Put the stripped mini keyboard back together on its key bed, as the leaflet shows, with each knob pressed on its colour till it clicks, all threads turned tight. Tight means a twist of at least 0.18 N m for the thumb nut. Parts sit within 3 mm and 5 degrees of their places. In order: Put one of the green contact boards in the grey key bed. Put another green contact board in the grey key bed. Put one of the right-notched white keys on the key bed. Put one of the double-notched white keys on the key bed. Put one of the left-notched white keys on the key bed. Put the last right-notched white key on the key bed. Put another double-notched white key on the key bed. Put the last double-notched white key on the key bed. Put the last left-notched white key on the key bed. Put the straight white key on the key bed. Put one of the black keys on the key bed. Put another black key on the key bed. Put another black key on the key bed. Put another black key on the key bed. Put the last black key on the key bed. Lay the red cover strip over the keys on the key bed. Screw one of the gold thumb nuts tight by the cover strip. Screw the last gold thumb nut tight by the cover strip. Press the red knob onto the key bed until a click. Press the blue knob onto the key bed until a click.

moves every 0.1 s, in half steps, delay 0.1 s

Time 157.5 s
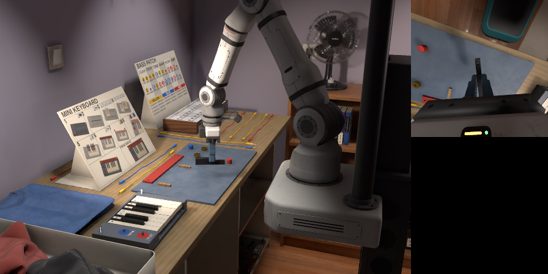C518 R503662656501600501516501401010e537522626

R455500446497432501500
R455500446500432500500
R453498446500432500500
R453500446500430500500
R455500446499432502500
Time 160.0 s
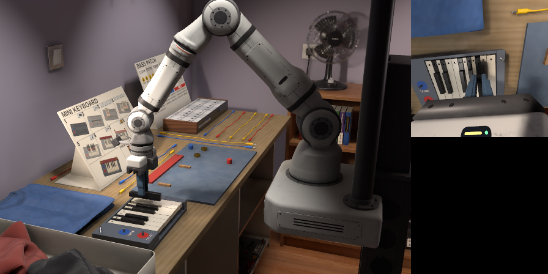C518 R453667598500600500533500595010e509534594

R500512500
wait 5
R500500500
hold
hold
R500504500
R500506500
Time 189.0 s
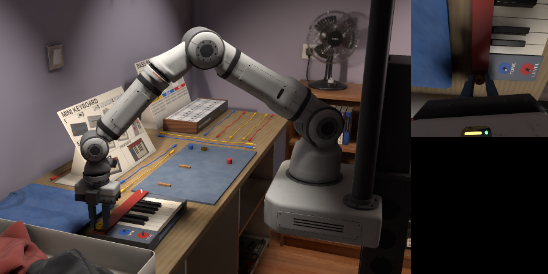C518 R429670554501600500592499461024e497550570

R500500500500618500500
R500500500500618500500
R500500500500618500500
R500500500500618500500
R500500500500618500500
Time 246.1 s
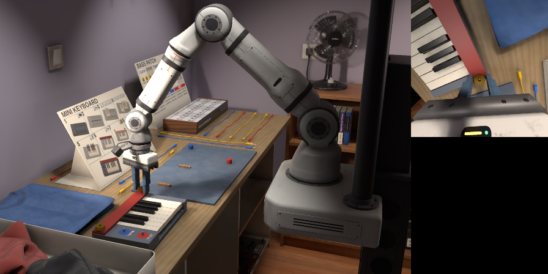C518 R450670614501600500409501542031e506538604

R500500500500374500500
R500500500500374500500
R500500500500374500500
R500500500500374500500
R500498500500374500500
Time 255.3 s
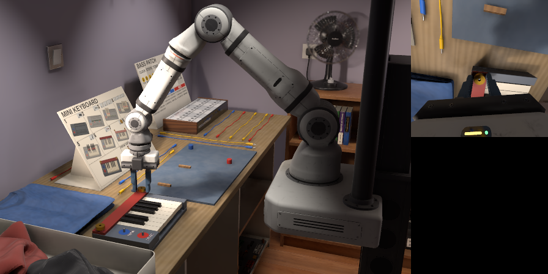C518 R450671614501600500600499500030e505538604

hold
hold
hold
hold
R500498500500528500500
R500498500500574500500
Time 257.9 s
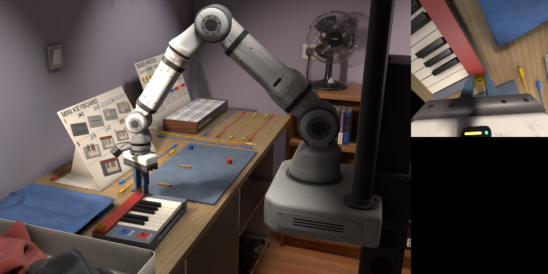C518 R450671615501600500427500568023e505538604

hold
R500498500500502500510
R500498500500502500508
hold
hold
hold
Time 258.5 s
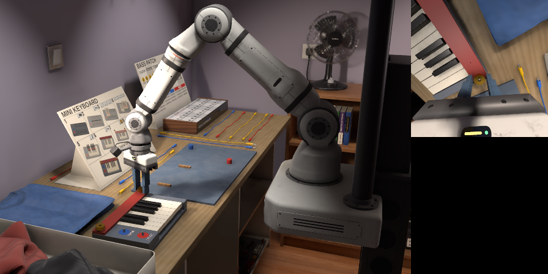C518 R450671615501600500428501569031e505538604

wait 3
R500490500500500500497
R502478501
R508464507500498500500
R519458519500492500500
R534466541500484500500
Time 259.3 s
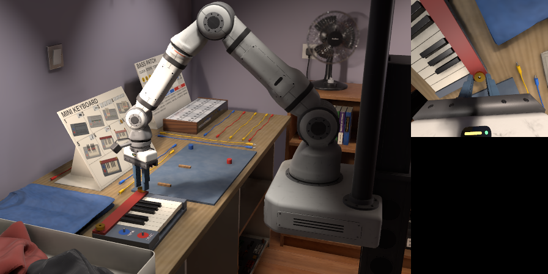C518 R451666615501600500427500568028e509534604

R552480563500478500500
R571492584500470500500
R581496596500466500500
R586500601500464500500
R585500603500464500500
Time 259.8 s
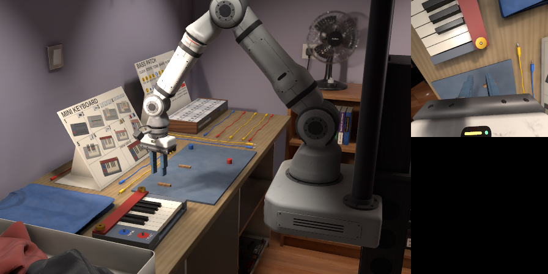C518 R467662634500600500413500549028e520528615

R585500603501462498500
R587500602503462499500
R587500602503462499500
R587500602501462498500
R585500603501462498500
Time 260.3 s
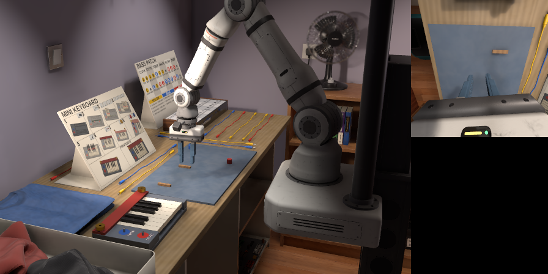C518 R491662662500600499401500515028e531526629

R585500603502464501500
R585500603502464501500
R587500602503462499500
R584510601501464498500
R577524594501466498500
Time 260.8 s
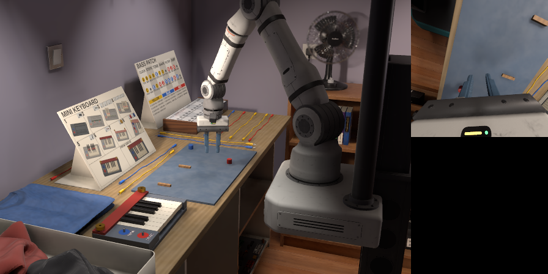C518 R511662685500600500401499485028e543528643

R564538577501472498500
R546546556503478499500
R525544532503488499500
R510534514
R502518505
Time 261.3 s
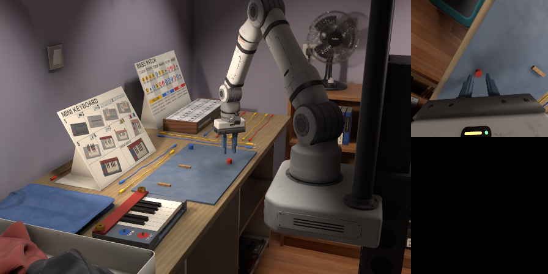C518 R523672700500600500406500467028e546536655

hold
hold
hold
hold
R500506500
R499514502
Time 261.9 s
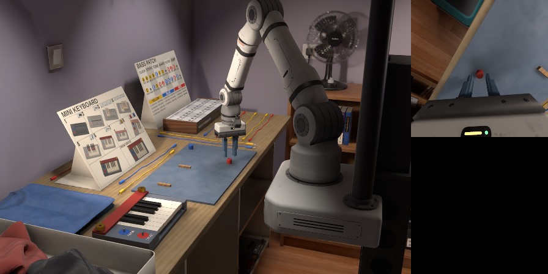C518 R523674701500600500406500467028e546537655

R499524504
R499528502
R500526500
R500520500
hold
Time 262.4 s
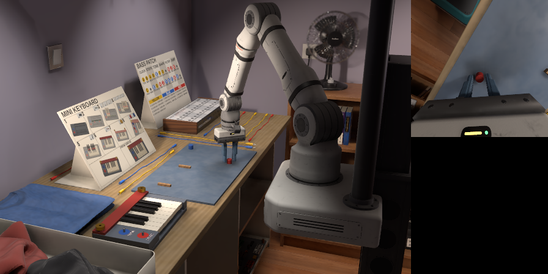C518 R523680701500600500406500467028e544541658

R501504498
hold
R500500500500500500472
hold
hold
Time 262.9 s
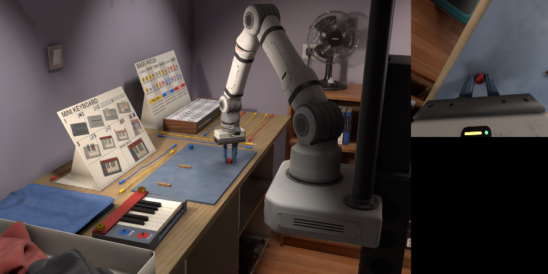C518 R523681701500600500406500467019e544541659

hold
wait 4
R500486500
R501470498
R499450496500498500500
R498438489500494500500
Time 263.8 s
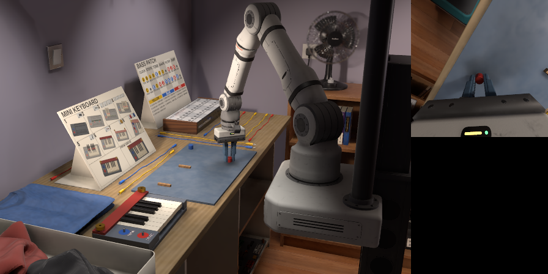C518 R523675701500600500406500467018e546538656

R487432470500486500500
R477438443500474500500
R463458411498460499500
R454478389498450499500
R446492374498444499500
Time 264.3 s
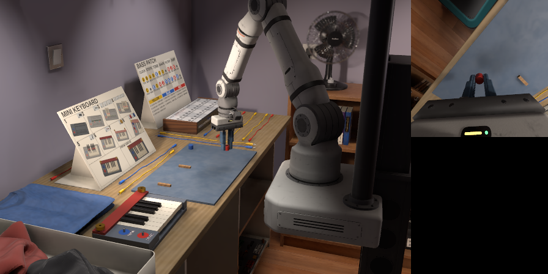C518 R517663687500600500415500447018e545526641

R446498369500440500500
R444500367500438500500
R444500367498438499500
R444500367498440499500
R444502367497440501500
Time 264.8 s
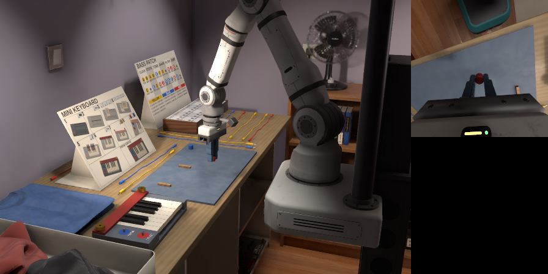C518 R503662654501600501454501411018e536521623

R444502367497440501500
R444500367497438501500
R444500367498438499500
R443500366498440499500
R443500366497440501500
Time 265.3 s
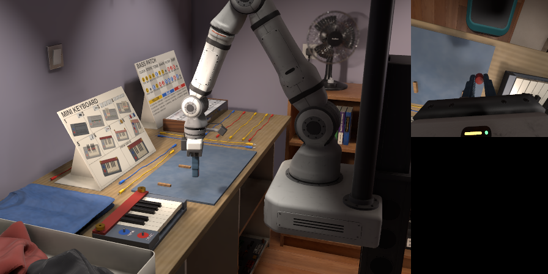C518 R489662621501600501506501400018e528520605

R443500364497440501500
R445500365497438501500
R443500366498438499500
R443500366498440499500
R443500366497440501500
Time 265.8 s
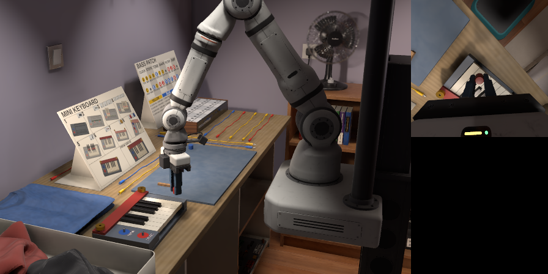C518 R475662587501600501556500417018e521523586

R443500364497438501500
R444500367497440501500
R447502378498446499500
R454504393498452499500
R465514422499464502500
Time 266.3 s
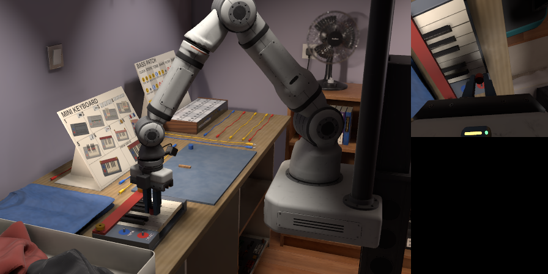C518 R461662555501600500589499455018e515531570

R479524450499478502500
R489526477497490501500
R496522492
R497512501500500500500
R499504502
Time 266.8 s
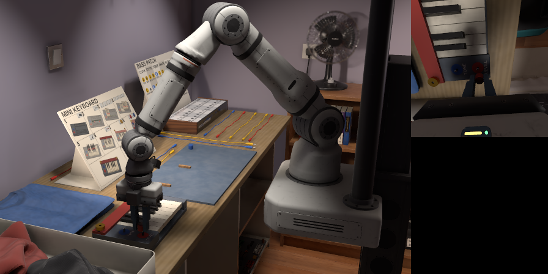C518 R458668546501600500595499468018e511535565

hold
hold
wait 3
R502502507
R502502513
R502504518
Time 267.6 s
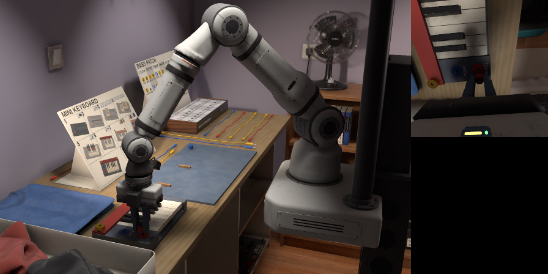C518 R458668548501600500595499468018e511535566

R503504516
R503506510
R501508504
R500510500
R500512500
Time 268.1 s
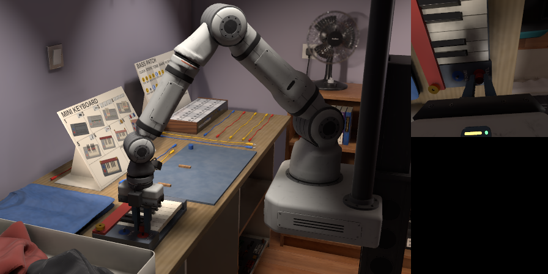C518 R458670549501600500595499468018e510536567

R500512500
R500514500
hold
R502504501
hold
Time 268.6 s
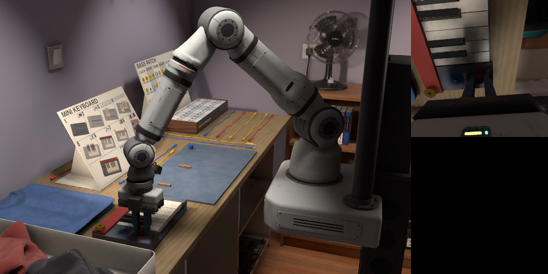C518 R458673549501600500595499468018e509537566

hold
R500508500
R500514500
R500520500
R500524500
R502524501
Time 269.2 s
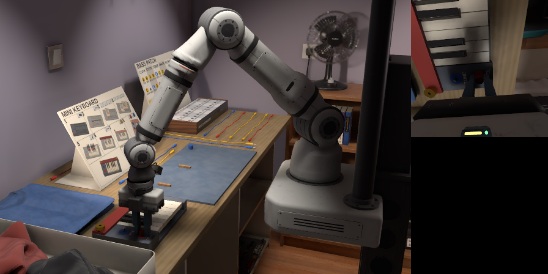C518 R458673549501600500595500468018e508538566

hold
hold
R502510501
R502498501
R502494501
hold
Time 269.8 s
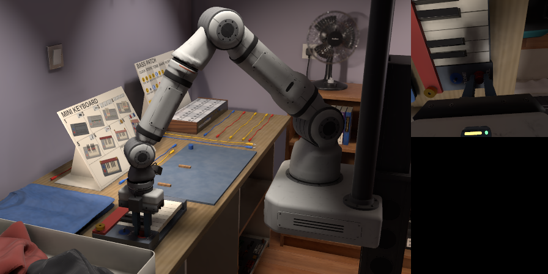C518 R458673549501600500595500468018e509538566

hold
R502494501500500500510
R502494501500500500506
hold
hold
R498500499
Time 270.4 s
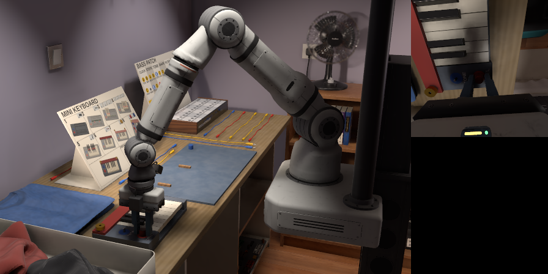C518 R458672549500600500595500468024e509537566

hold
hold
R500488500500500500504
R501476503
R503462510
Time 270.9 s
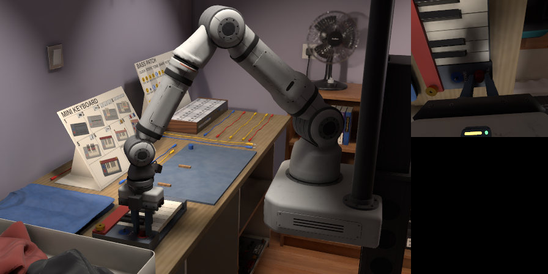C518 R458669550500600500595500468028e510536567

R503456522
R506462549
R511476580
R515490611
R516496630
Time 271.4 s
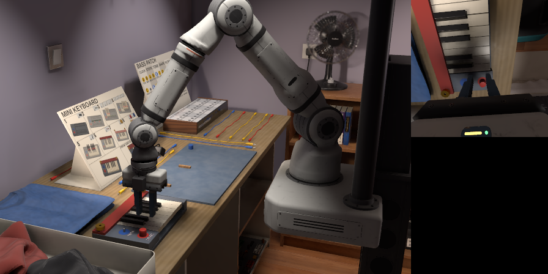C518 R461662568500600500595499468028e515529576

R519498640
R519500642
R518500644502502501500
R518500644
R520500644
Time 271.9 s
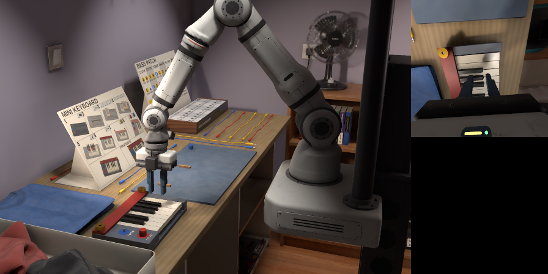C518 R466662604500600499595500467028e517526596

R520500644
R520500644
R518500644503502499500
R518500644
R518500644
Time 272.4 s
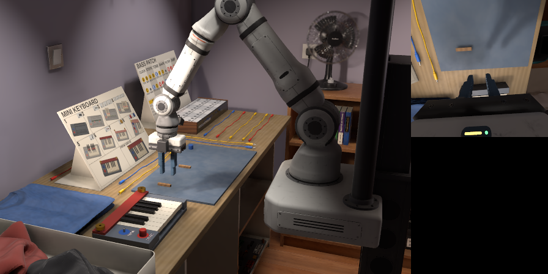C518 R470662637500600499594499467028e520528615

R517500646
R517500646
R520500644
R520500644
R518500644502502501500
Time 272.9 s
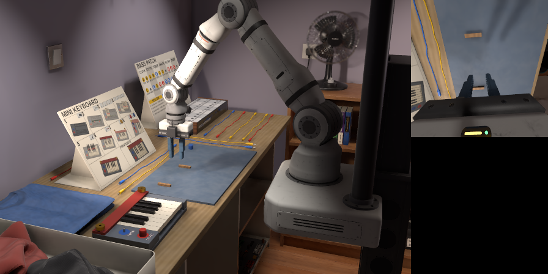C518 R476662677500600499594499467028e524534634

R518500644
R518500644
R518500644
R518500644
R519502642
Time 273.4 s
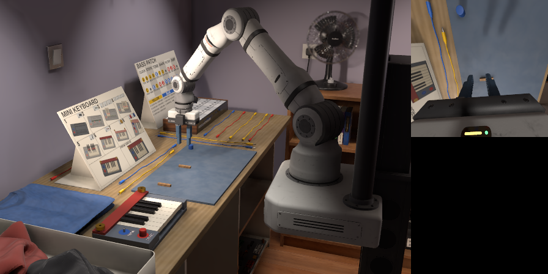C518 R481662709500600499594500466028e527546653

R518510637502502501500
R517524629
R515538605
R509548577
R504544544
